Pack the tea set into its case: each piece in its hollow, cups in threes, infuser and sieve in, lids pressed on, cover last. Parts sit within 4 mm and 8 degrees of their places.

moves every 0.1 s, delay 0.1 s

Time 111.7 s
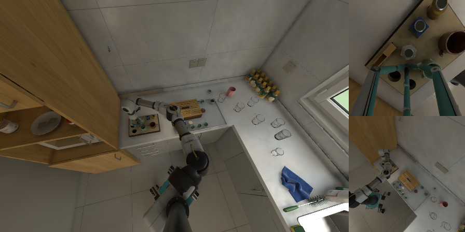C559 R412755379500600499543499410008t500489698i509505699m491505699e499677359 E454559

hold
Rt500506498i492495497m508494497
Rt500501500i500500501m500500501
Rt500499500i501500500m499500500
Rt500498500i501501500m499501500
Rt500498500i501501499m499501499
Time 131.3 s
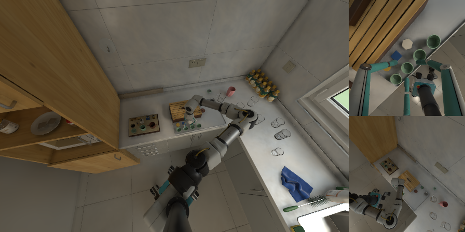C559 R536746374500600500542500409061t500463700i532518700m468518700e608645325 E454559

R568504504e520484463
R556507503500499500500e513491474
R541511502e509495482
R524510501e504499492
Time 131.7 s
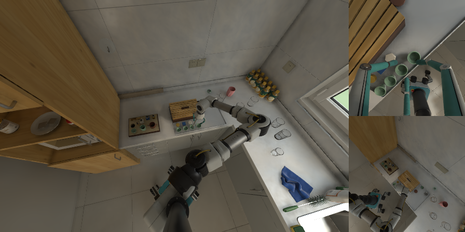C559 R556748376499600500543500410061t500463700i532518700m468518700e613640316 E454559

hold
hold
hold
hold
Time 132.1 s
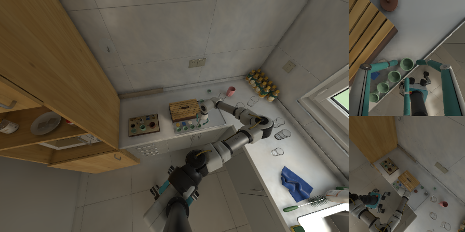C559 R560750377500600500543500410061t500463700i532518700m468518700e613640314 E454559

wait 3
R498498499
hold
hold
R499499499
hold
